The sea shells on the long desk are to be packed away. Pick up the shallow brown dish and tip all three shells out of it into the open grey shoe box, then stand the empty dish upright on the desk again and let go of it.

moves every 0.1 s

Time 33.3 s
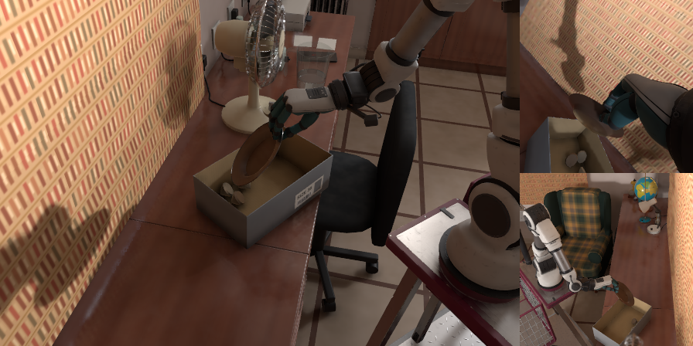C541 R511645448445584501418446483000t516537623i520550624m506549624r488548621e592534420

R464514463499496509500
R464514463498497509500e470518525
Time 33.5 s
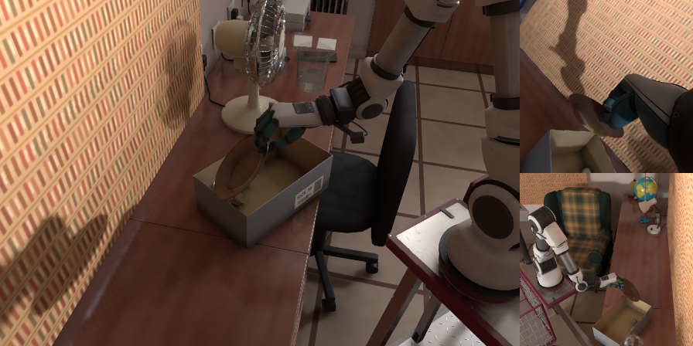C541 R501649439439579498423440480000t516537623i520550624m506549624r488548621e586537424

R467515463498497509500e468522526
R471519463499497509500
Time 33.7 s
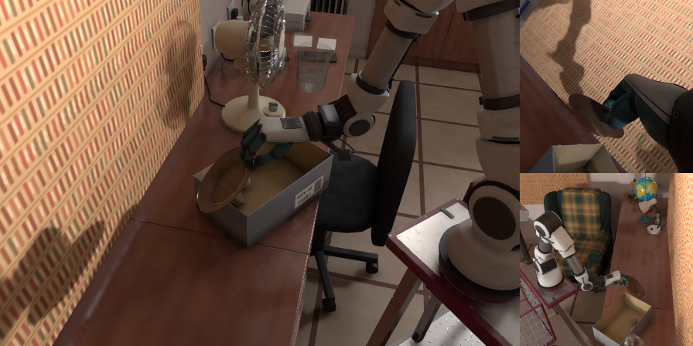C541 R494652431435575496427435480000t516537623i520550624m506549624r488548621e580541429

R474523461499496509500
R478526460498496509500
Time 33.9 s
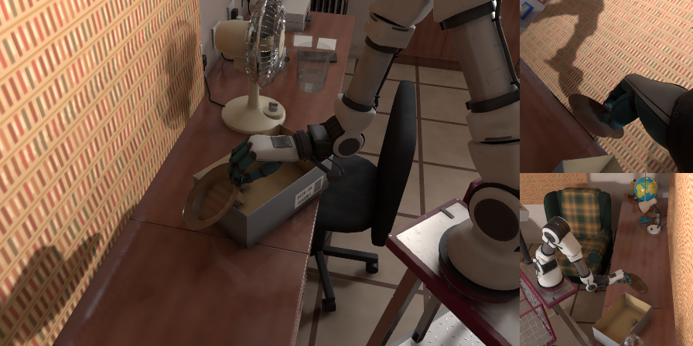C541 R490656425431573494430432478000t516537623i520550624m506549624r488548621e572547434

R481529459498497510500
R483531460498497510500
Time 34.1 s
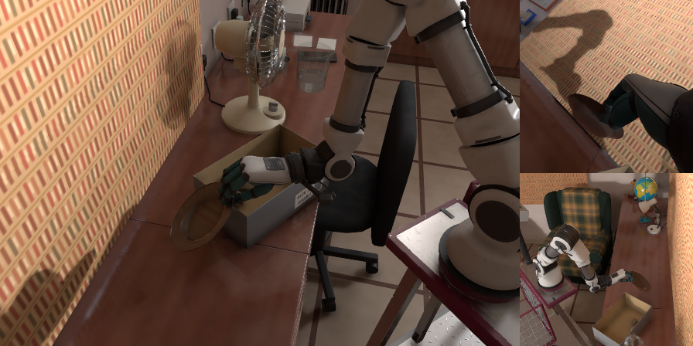C541 R485663416427568492435427478000t516537623i520550624m506549624r488548621e562556440

R484532460499497509500
R484532459499496509500
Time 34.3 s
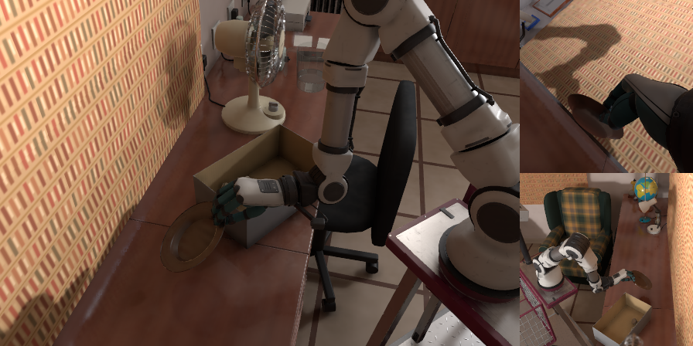C541 R481669408423563490440423477000t516537623i520550624m506549624r488548621e551566444

R484532459498496509500
R484532462498497509500e458561505
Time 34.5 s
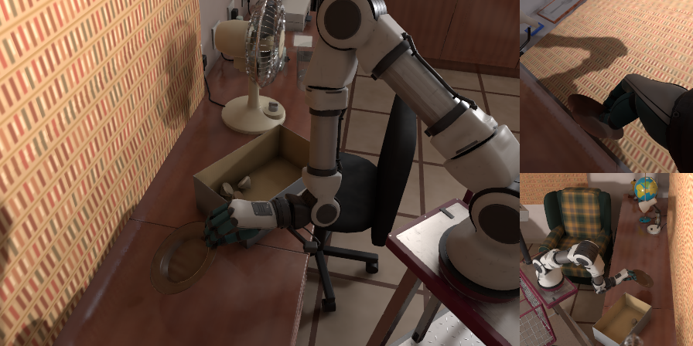C541 R476678398419557486447419476000t516537623i520551624m506549624r488548621e542578445

R485531464498498508500e463560501
R489528472497499507500
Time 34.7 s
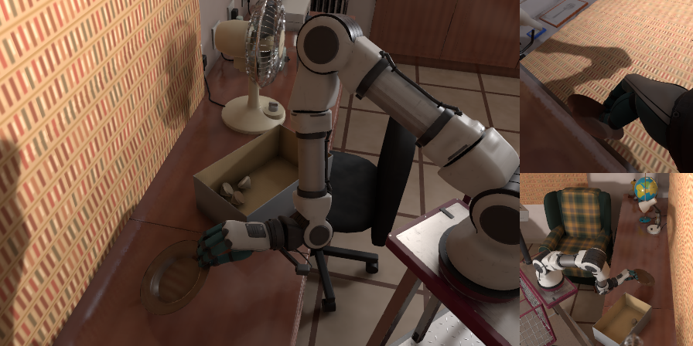C541 R473685391416552485451416477000t516537623i520551624m506549624r488549621e534590445

R492526479496499505500
R496523488496501503500
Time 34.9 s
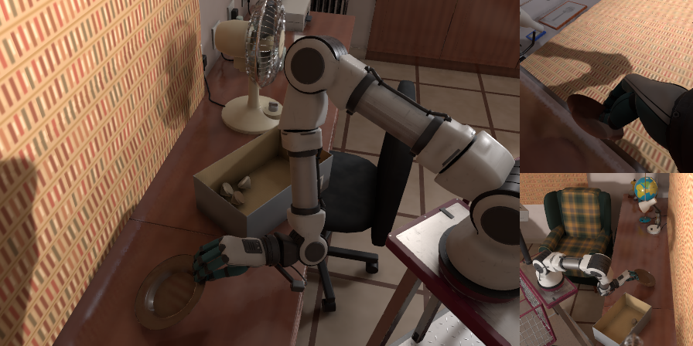C541 R471690387415549483454414479000t516537623i520551624m506549624r488549621e529601445

R499520495497502501500
R502517499497503498500
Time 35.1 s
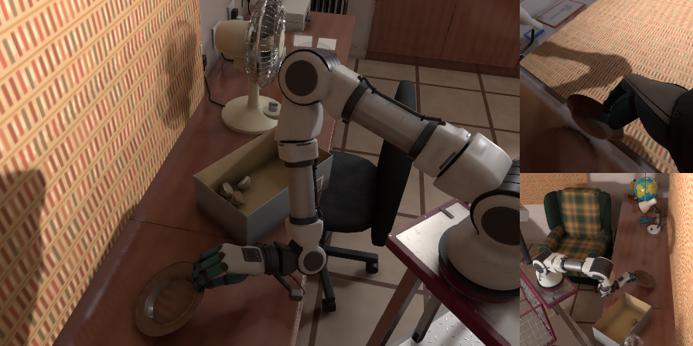C541 R471694386414549483454413481000t516537623i520551624m506549624r488549621e526607445

R503515500498502496500
R504513500500502494500
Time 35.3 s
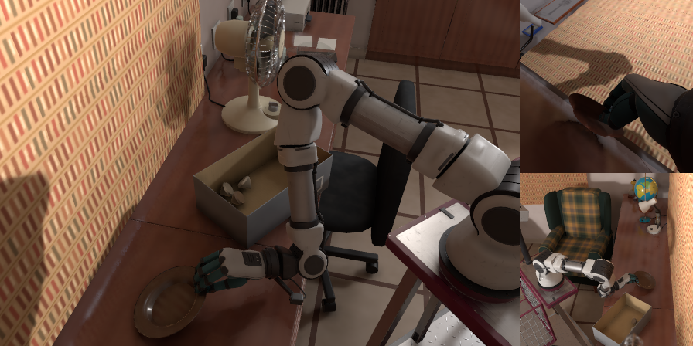C541 R471698386416552484450415484000t516537623i520550624m506549624r488549621e526610445

R504512500501502493500
R505511500501502493500t500528487r501496498
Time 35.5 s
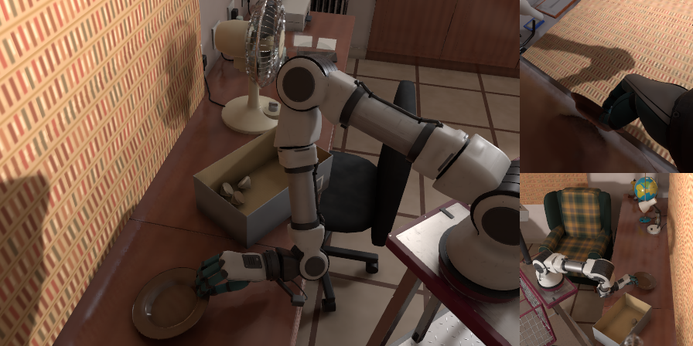C541 R472701387419556486446418484000t515536624i520549624m506549624r488548621e525610445

R505510500500502494500
R504509500500501495500
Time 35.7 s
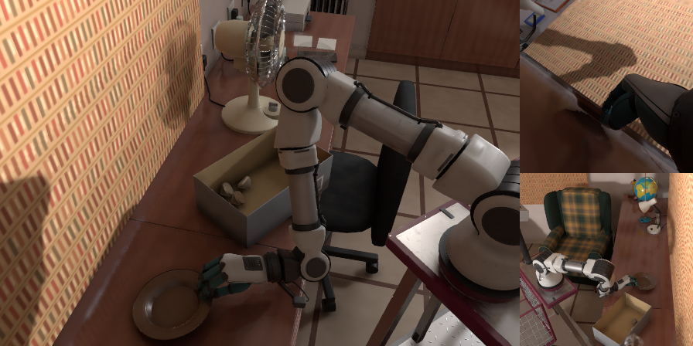C541 R473704387421560487442420485000t515535624i520548624m506548623r488548621e525611445

R503506500501500496500t500531486i498479488m499490494r501497499
R502503501501500497500
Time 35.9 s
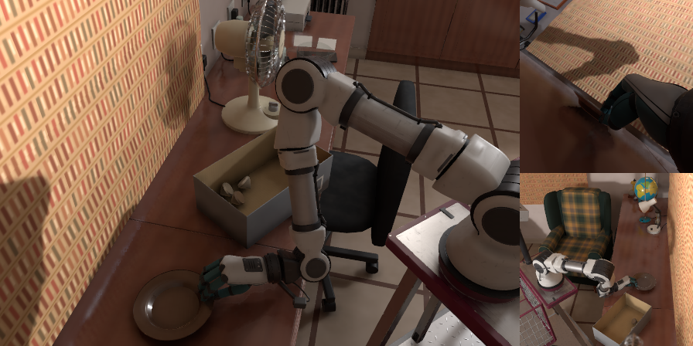C541 R473705387422562487440421484000t515535624i521548623m505548623r488548621e525611444

R502502500500500497500
Rt501532485i498481489m500493497r500498499
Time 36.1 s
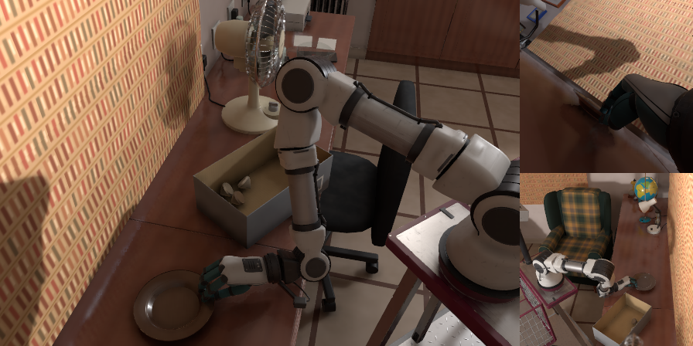C541 R473706387423563487439422484000t515534624i521548623m504548623r489548621e525611444

hold
Rm500494497
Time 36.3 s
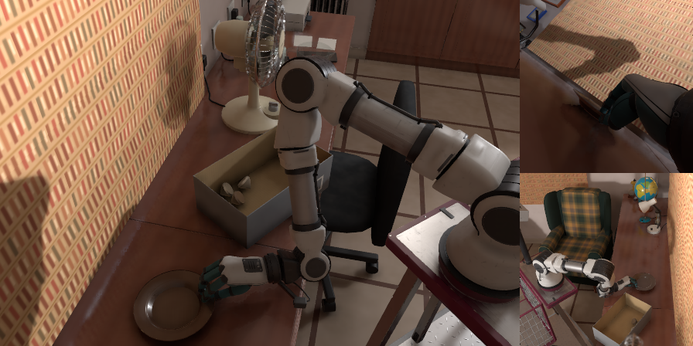C541 R473706387423563487439422484000t515535624i521548624m504548624r488548621e525611444

hold
Rt501525490i499485492m501496498
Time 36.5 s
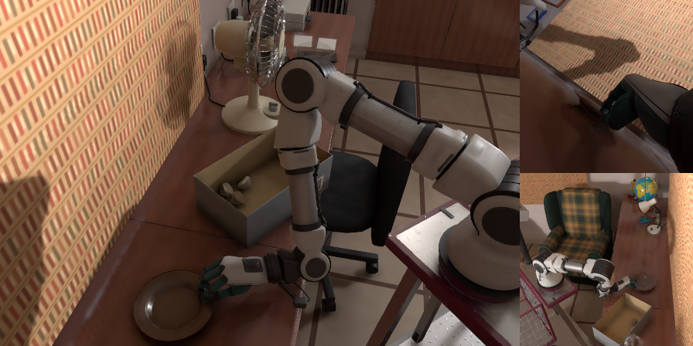C541 R473706387423563487439422484000t515535624i521548624m503548624r488548621e525611444

R501498500t500509497i500495497m501499499r500499500
R501497500t500499500i500501500m500501500r500501500
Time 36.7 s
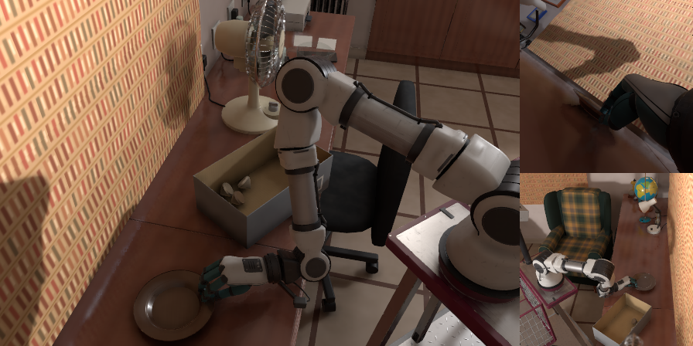C541 R473706387423563487439422484000t515533624i521549623m504549624r488548621e525611444

R502496500t500497500i501503500m500503500r500503500
R503495500t500496499i500505500m500505500r500505500
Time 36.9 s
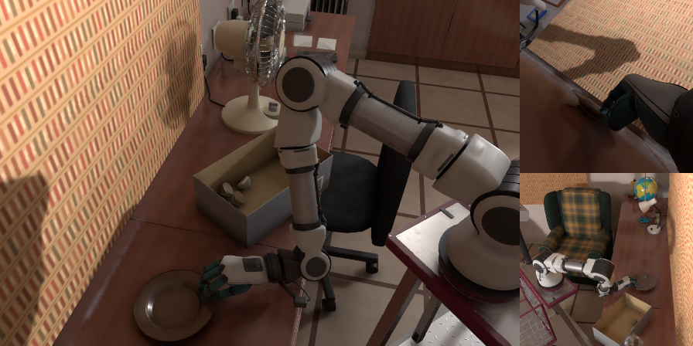C541 R474705387424563487439423484005t515531624i521550623m503551624r488550621e525610444

R505495501500500499500t500486499i500518501m500521501r500519501
R508494501500500498500t500481499i500523502m500518501r500522501
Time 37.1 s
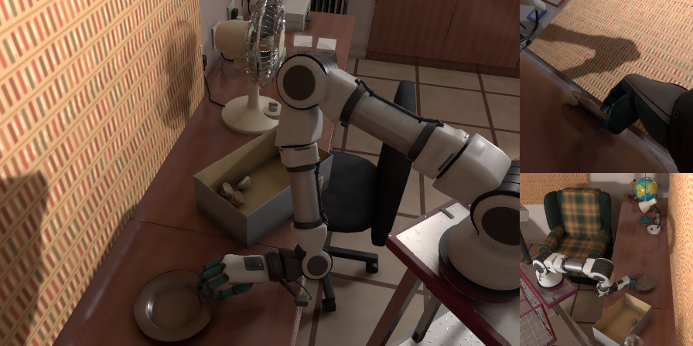C541 R475705387424564487438423484024t515523624i521561624m503562624r488561622e525609445

R512493502500500497500t500482499m500515501r500516500
R515492503500500496500t500492501i500509501m501509501r500510500
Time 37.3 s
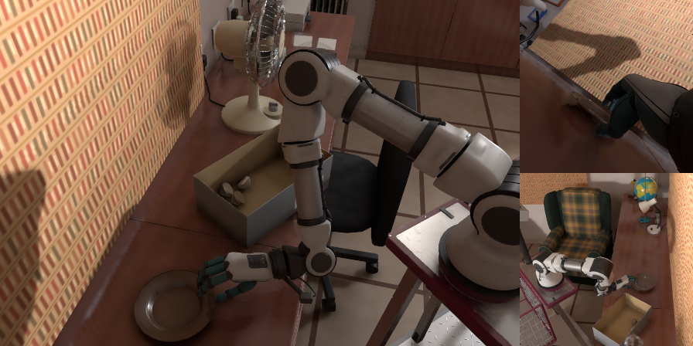C541 R477704388426566487436425484043t515514623i521573625m503571625r488572622e526607445

R516486504500500495500t500497501i500503500
R515478503500500495500
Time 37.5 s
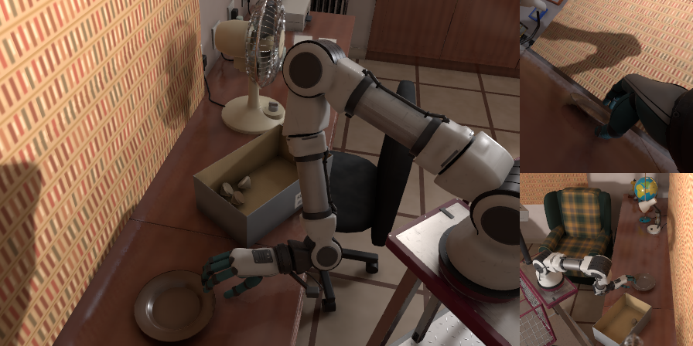C541 R480701388428568487433427484047t515512624i521574625m504575625r488575622e528603445

R510466501500500495500t500505500i500501500m500501500e518457499
R504457500500500495500t500505500
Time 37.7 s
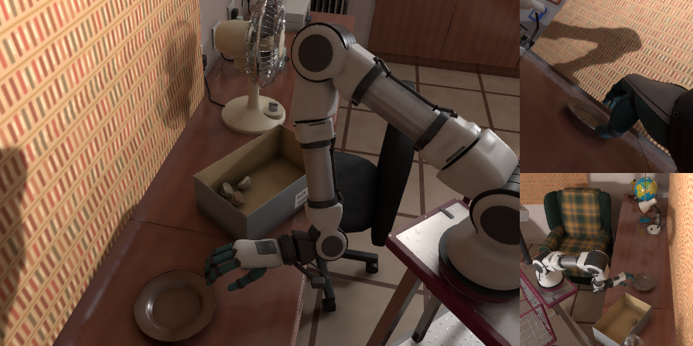C541 R482694389431571487431430484045t515515624i521575625m504575625r488575622e531595445

R501450500500500495500t500505500
R500446499500500495500
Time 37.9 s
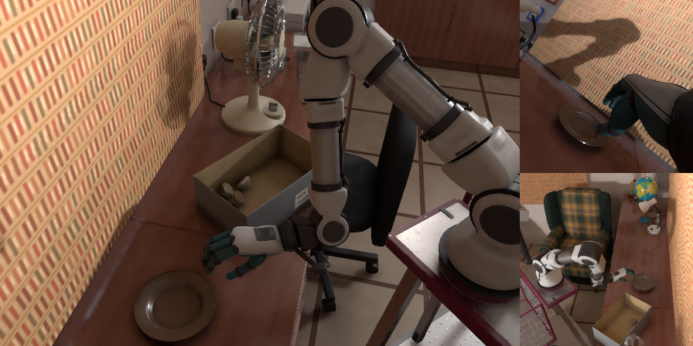C541 R482683389433573487428432484043t515518624i521575626m504575625r488575622e537581442

R501451499500500495500
R501460500500500496500
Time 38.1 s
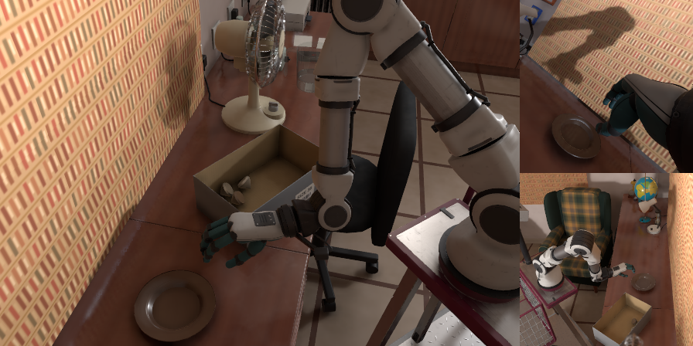C541 R482674389436576487426435485042t515518624i521575626m504575625r488575622e544568437

R501472500e524469488
R501483500e514484494
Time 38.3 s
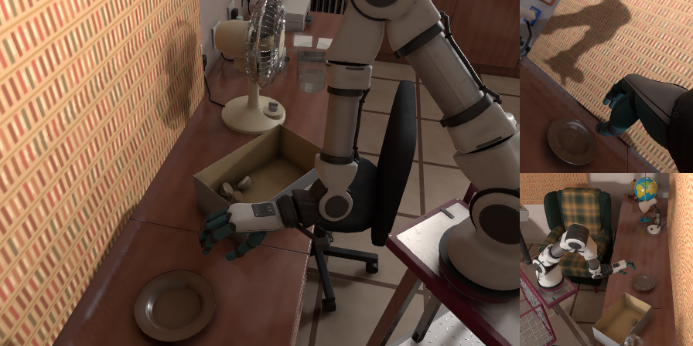C541 R482669389437576487425436485042t515518624i521575626m504575625r488575622e550560434

R501492500500500500500e506494498
Re501498499
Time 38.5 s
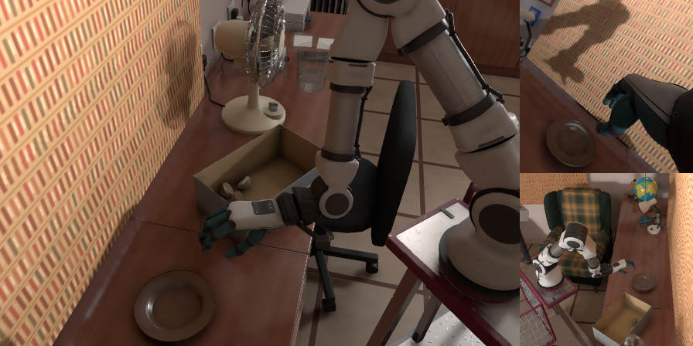C541 R482669389437577487425436485042t515518624i521575626m504575625r488575622e551558433

hold
R501498499
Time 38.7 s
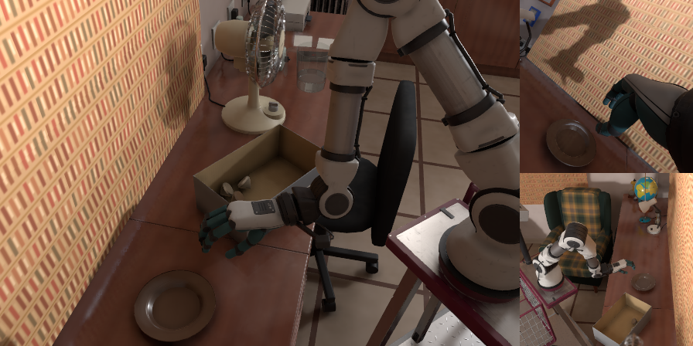C541 R482669389437577487425436485042t515518624i521575626m504575625r488575622e551558433

hold
hold
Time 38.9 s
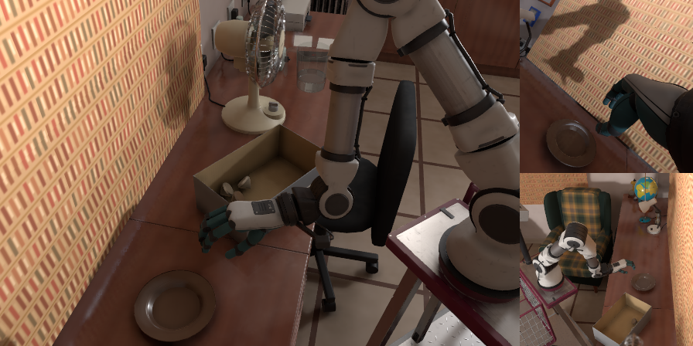C541 R482668389437577487425436485042t515518624i521575626m504575625r488575622e551558433

hold
hold
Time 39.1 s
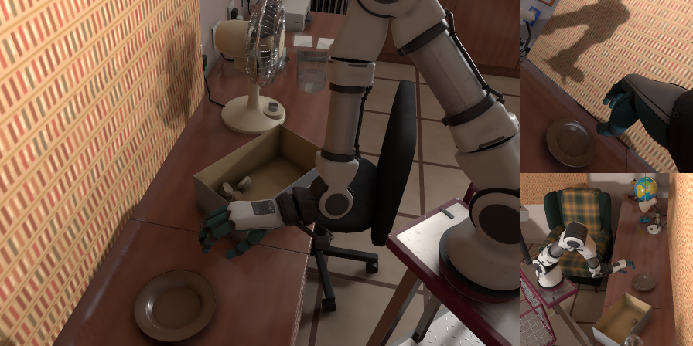C541 R482668389437577487425436485042t515518624i521575626m504575625r488575622e551558433

hold
hold
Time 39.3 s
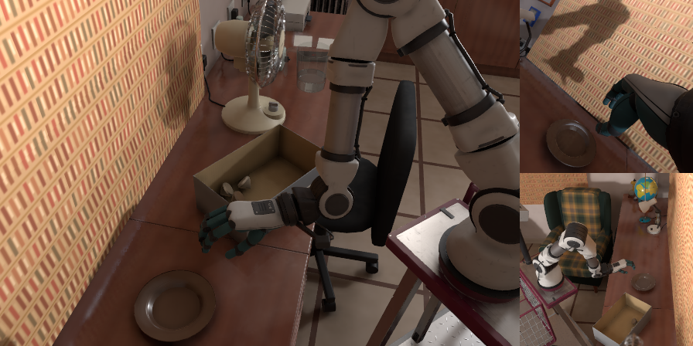C541 R482668389437577487425436485042t515518624i521575626m504575625r488575622e551558433

hold
hold
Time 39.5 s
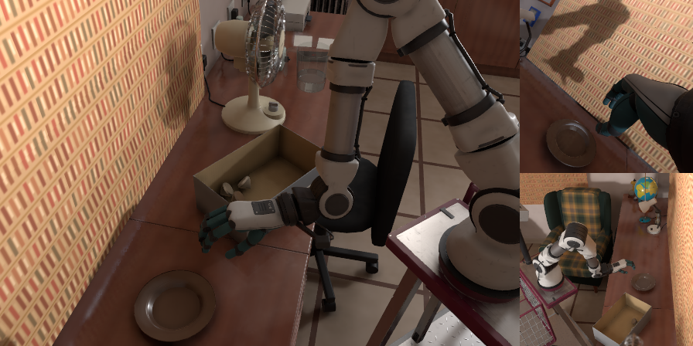C541 R482668389437577487425436485042t515518624i521575626m504575625r488575622e551558433

hold
hold
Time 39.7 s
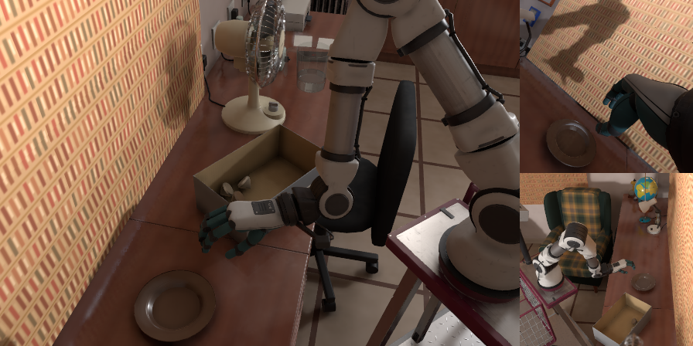C541 R482668389437577487425436485042t515518624i521575626m504575625r488575622e551558433

hold
hold
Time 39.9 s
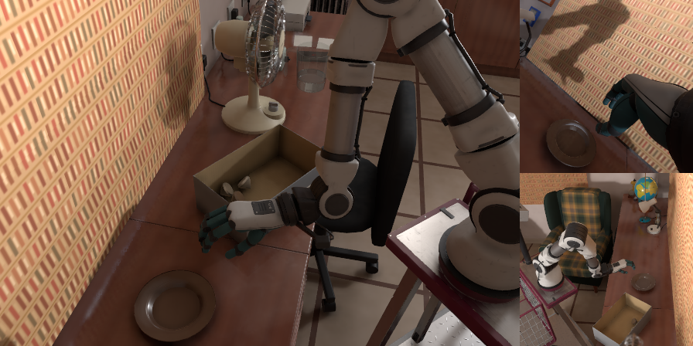C541 R482669389437577487425436485042t515518624i521575626m504575625r488575622e551558433

done
